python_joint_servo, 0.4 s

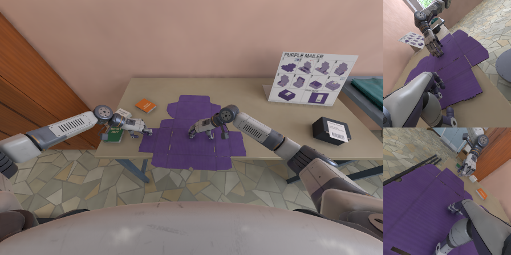R joints 41 33 -58 94 75 -62 -42, 490 -53 795, 1 3 -100, 9 100 3, 96, tips 15 -13 122, 21 106 124, 4 105 125, -13 107 122, -28 104 102. L joints 54 61 -78 88 119 -52 -79, 493 266 799, 2 -10 -99, -12 99 -11, 30, tips 16 -16 107, 16 -78 107, 6 -44 74, -10 -40 66, -21 -39 60. Torso joints 700. Base. Head 0 54. Camera 121 -1 1402, 58 0 -81, 0 -100 0
right.servo_j([0.720, 0.569, -1.017, 1.639, 1.311, -1.080, -0.730])
right.gripper.move(0.096)
right.move_thumb(0.015, -0.013, 0.122)
right.move_index(0.021, 0.106, 0.124)
right.move_middle(0.004, 0.105, 0.125)
right.move_ring(-0.013, 0.107, 0.122)
right.move_little(-0.028, 0.104, 0.102)
left.servo_j([0.948, 1.066, -1.367, 1.529, 2.076, -0.899, -1.377])
left.gripper.move(0.030)
left.move_thumb(0.016, -0.016, 0.107)
left.move_index(0.016, -0.078, 0.107)
left.move_middle(0.006, -0.044, 0.074)
left.move_ring(-0.010, -0.040, 0.066)
left.move_little(-0.021, -0.039, 0.060)
torso.move(0.700)
base.move(0.000, 0.000, 0.000)
head.move(0.000, 0.948)

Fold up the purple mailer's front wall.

right.servo_j([0.721, 0.553, -1.035, 1.612, 1.291, -1.088, -0.724])
right.move_thumb(0.015, -0.012, 0.123)
right.move_middle(0.002, 0.109, 0.126)
left.servo_j([0.913, 1.028, -1.370, 1.496, 2.067, -0.870, -1.396])
left.move_index(0.016, -0.078, 0.108)
left.move_middle(0.006, -0.043, 0.074)
head.move(-0.003, 0.947)
